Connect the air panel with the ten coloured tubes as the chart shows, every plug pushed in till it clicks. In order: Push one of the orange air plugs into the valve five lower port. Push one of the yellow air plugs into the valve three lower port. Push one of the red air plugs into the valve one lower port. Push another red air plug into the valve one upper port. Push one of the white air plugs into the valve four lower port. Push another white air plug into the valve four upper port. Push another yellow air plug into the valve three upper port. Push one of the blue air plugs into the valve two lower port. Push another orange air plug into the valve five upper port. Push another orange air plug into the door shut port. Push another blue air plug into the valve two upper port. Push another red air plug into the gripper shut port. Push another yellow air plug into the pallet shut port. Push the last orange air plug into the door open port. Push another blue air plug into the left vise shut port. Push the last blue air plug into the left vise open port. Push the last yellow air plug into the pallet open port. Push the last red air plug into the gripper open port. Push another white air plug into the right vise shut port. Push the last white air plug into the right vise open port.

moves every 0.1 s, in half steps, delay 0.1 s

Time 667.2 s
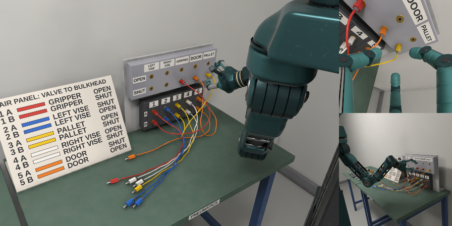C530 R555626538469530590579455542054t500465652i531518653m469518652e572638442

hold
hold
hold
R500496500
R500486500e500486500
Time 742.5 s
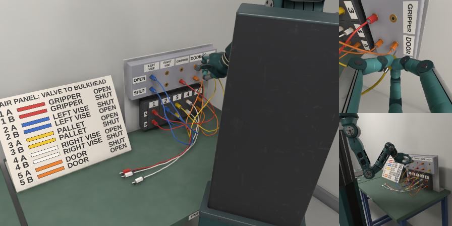C530 R544612537470538587534419547000t500488650i500500645m490506652e570621447

R556498589496520493500
R535520575489514493500
R509544554487508494500
R490554535490502495500
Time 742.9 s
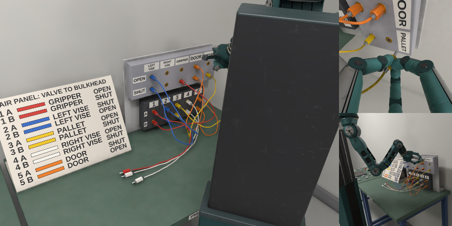C530 R557612555484542589537419545000t500488650i500500645m490506652e572616462

R482544521492498496500
R484524516495498497500
R490510509
Rt500514491i489494491m524487482
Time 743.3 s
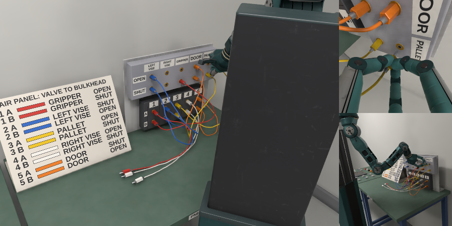C530 R555620561486548587535421550000t500488650i500500645m490506652e571615465

Rt500512493i491495493m521488485
hold
Rt500513493i490494493m522488485
hold
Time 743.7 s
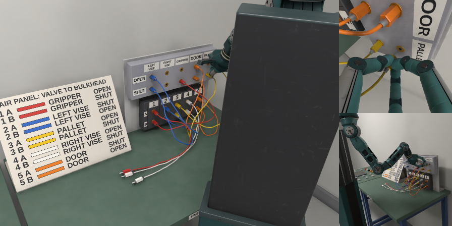C530 R555621562486548587535421550000t500488650i500500645m490506652e570615465

R499498503500502500500
R496496506500506500500
R494496508501508502500
R494498508
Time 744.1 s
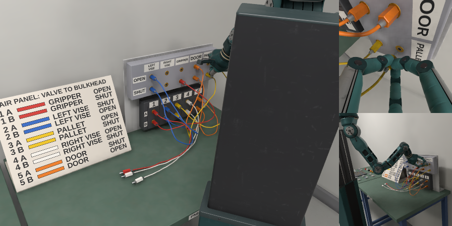C530 R554621562488548587536421549000t500488650i500500646m490506652e570615465

R493498511
R491498511
R493500511
hold
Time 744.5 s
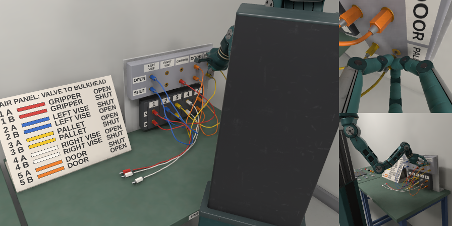C530 R553620564489548587538421548000t500488650i500500646m490506652e569614467

Rt500516491i487493489m525486481
Rt500519489i485491487m528485478
Rt500521487i482490484m531483475
R497500505i482489483m531482474
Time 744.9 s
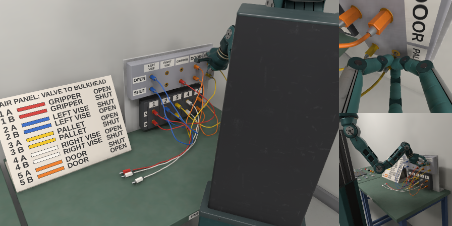C530 R553620565489548587538421548000t500488650i500500646m490506652e569614467

R494500508502500499500
R491500511
R490502514
R490500514
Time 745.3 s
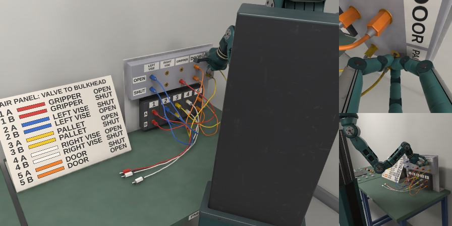C530 R552620565490548587538421548000t500488650i499500646m490506652e569613468

R489500516
R485502520
R484502522
R485502524
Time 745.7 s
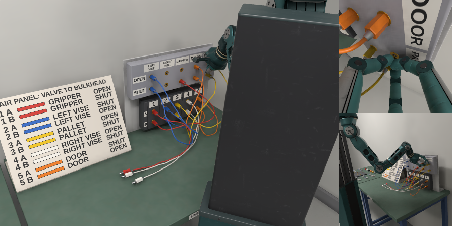C530 R552620566490548587538421548000t500488650i499499645m490506652e568613469

R483502525
R484504522
hold
R489504518
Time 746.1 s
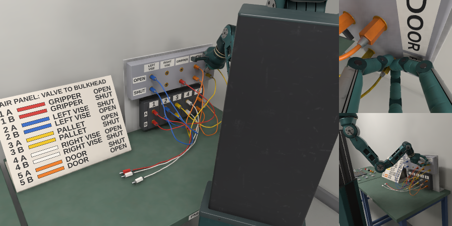C530 R551620568490548587538421548001t500488650i498499644m490506652e567612470

hold
hold
R492504513t500519488i486492488m528484477
R496502508t500509495i498499498m516491489
R501502502t500497501i514508506m499500498
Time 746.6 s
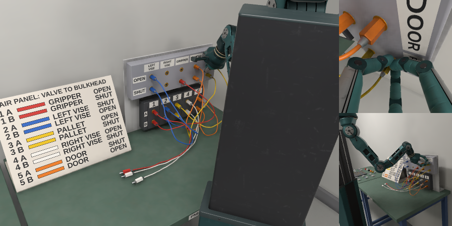C530 R551620568490548587538421548001t500488650i498499644m490506652e568612470

R504502494500498500500t500492503i519511508m493504501
R512502486500488500500t500492503i522513509
R517504482499478498500t500493502i522513508m494503501
R523506480497478499500t500498500i517510505
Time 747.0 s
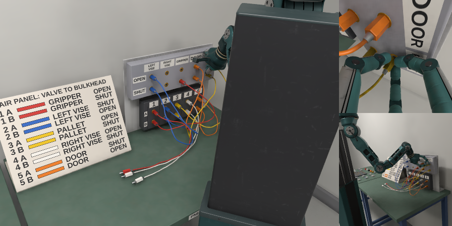C530 R552621566487548587536421549015t500481652i509505649m485509652e569613468

R521508481497482499500i511506503
R512506486500488500500t500501500i498499500
Rt500501500i493496498
R501500497m501500500
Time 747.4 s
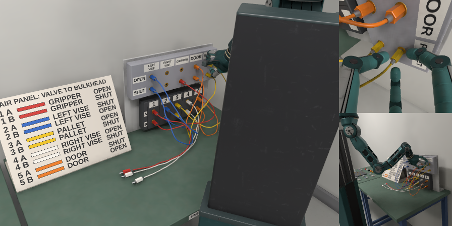C530 R555622562476548584529421554031t500479652i525515655m482510652e573614467

Ri496497499
hold
hold
R501500502
R503500501
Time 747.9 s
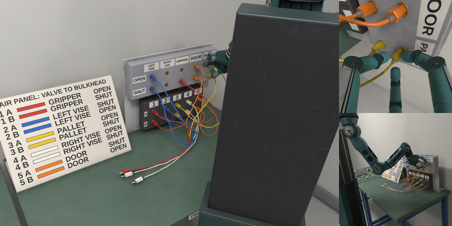C530 R555622562475548584529421554024t500480652i518510653m483510652e573614466

hold
hold
hold
R498500501t500505500i495497500m503498501
R498500501498500501500
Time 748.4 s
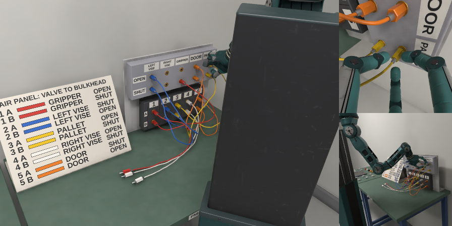C530 R556622562475548584529421554024t500480652i518510653m483510652e573614466

R499500503t500505500i495497500m504498500
R499500503t500505500i495497500m505497500
R497500503t500504498i495497497m506497497
R496500506t500512494i484491491m516491491
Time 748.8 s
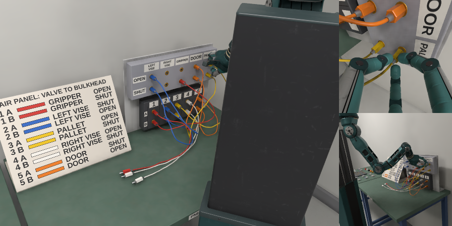C530 R555622562475549584529421554010t500487652i511506653m488507653e573614467

R494500508t500518490i478487484m523487484
R492500509t500512494i485491490m516491490
R490500514t500507497i492495495m510494494
R487502517t500501500i498499499m505497498
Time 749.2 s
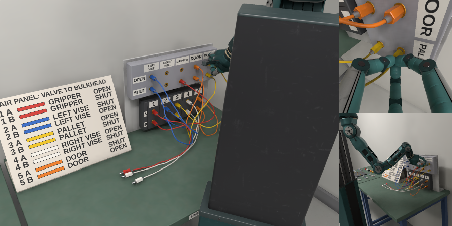C530 R555622563476549584529421554001t500491650i506503650m490506651e572613468

R485502520
R483502525
R481502527
R481502525502498499500
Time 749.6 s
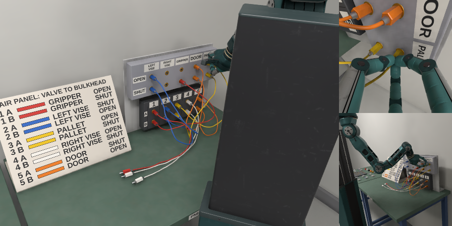C530 R554621564476549584529421555002t500490651i506503650m490506651e572613469

R481502525
hold
hold
hold
R485504520t500499500i501500500m503498499
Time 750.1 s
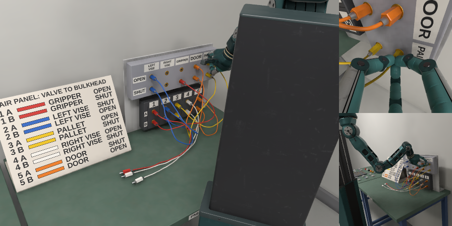C530 R554621564477550584529421555002t500490651i506503650m490506651e572612470

R490504514t500490501i510506502m494504500
R495504510t500479502i520512503m483510501
R499504504t500478502i522513503m481511502
R508502491t500484501m483510502
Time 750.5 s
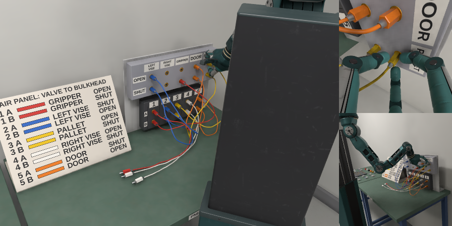C530 R553622565476549584528421554030t500475652i519511652m480511652e572613469

R514496479t500494500i511507501m492504500
R526486462505502503500i509505501
R533476447509502503500i503502500
R520474432511496507500i500500499
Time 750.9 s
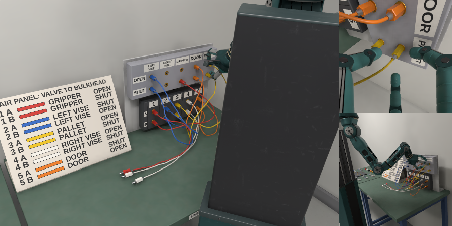C530 R557620559476547585530420552055t500465653i531518653m469518652e573615466

R497478421511488507500i499499500
R464486411509478510500
R437494405507472515500
R423498405504468518500
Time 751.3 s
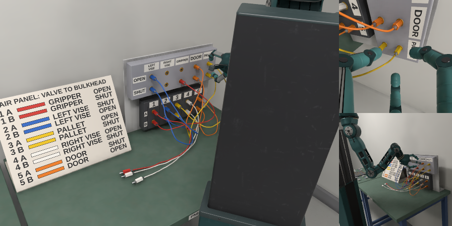C530 R554616542464539585529418550054t500465653i531518653m469518652e574620453

R421500406504466518500
R423498405501466516500
R423500405497468518500
R423506407495468516500
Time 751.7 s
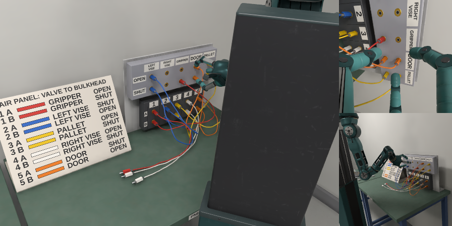C530 R536615522441532574527421555054t500465653i531518653m469518652e572623438

R424516409492466513500
R425530413489464506500
R427546417487464500500
R430560422485464494500
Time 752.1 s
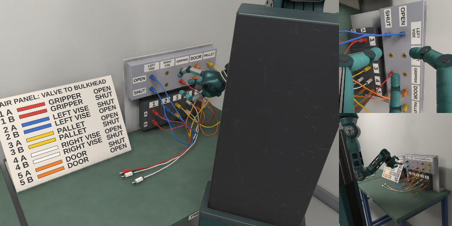C530 R519620503423531556518426565054t500465653i531518653m469518652e571623427

R433568425484462490500
R435572429486460490500
R435574431486458490500
R435574431484458490500
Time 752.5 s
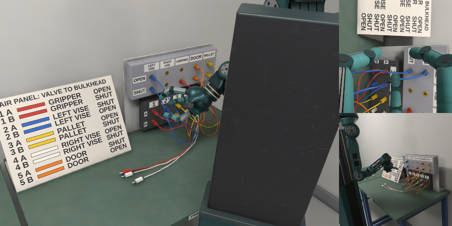C530 R504634486413540530495433574054t500465653i531518653m469518652e573623424

R435574431484458489500
R433574431482456489500
R434572433482454489500
R440572440484456489500
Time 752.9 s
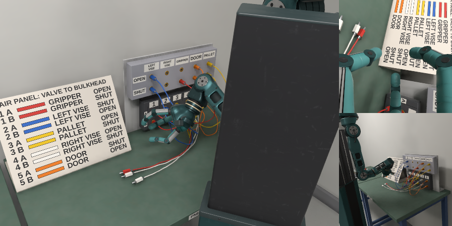C530 R490650471412548497466444576054t500465653i531518653m469518652e570623429

R448572450486462488500
R462572466487472487500
R477570480492482488500
R486564490495488491500
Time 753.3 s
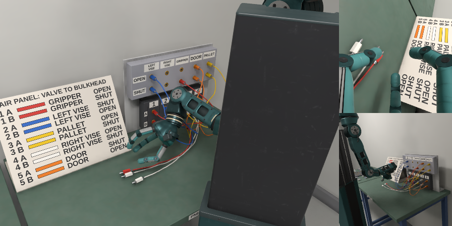C530 R480666461420553471444455570054t500465653i531518653m469518652e561622440

R490556495498492492500
R496534499
hold
hold
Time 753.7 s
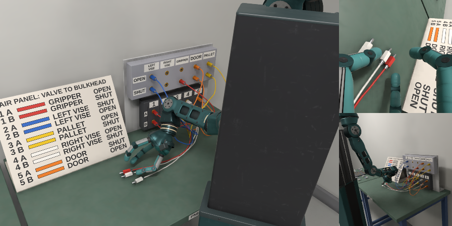C530 R479676460424555466439459568054t500465653i531518653m469518652e556620444

hold
hold
hold
R476502518499512498500
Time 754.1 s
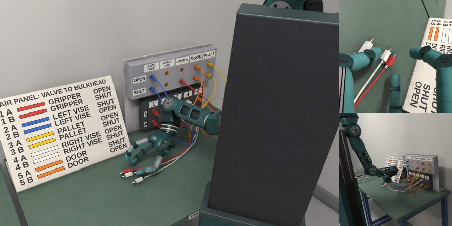C530 R479675460424556466439459568054t500465653i531518653m469518652e556620444

R456504533499522498500
R456508531500516500500
R473514519
R487518511
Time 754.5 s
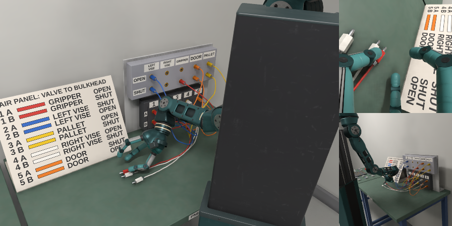C530 R471677465421556474446459574054t500465653i531518653m469518652e552619447

R496518508
R498516507
R497516511
R494516515502502499500
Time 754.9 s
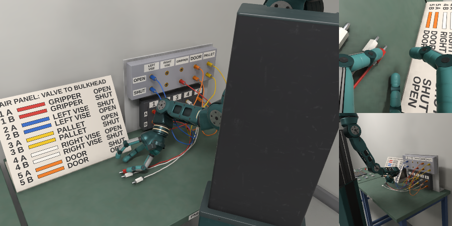C530 R470680467421556473446459574053t500467652i531518653m469518652e549617451

R490508516
R489500518
R494498515
R499488509
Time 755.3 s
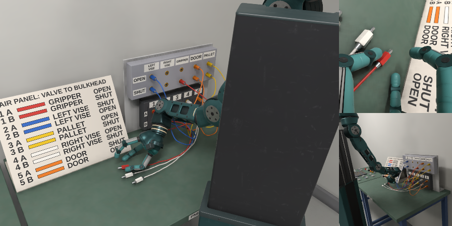C530 R469681470421556474447459574053t500466652i531518653m469518652e547616454

R504476501
R522472495
R538476494
R532486494
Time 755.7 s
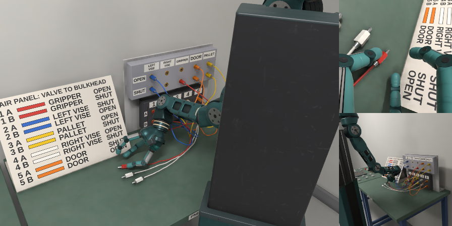C530 R471677470421556474447459574054t500465652i531518653m469518652e549617452

hold
hold
R498500501
hold
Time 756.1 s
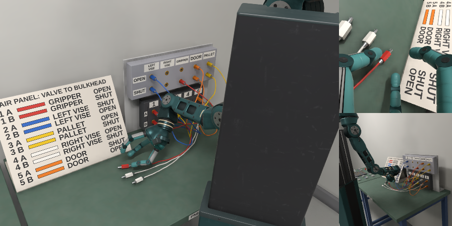C530 R474676470421556474447459574054t500465652i531518653m469518652e552618450

hold
R496508495500508500500t500503500i497498500m502499501
R493518492500516500500t500505500i495497500m504498501
R491522490500518500500t500505500m504498500
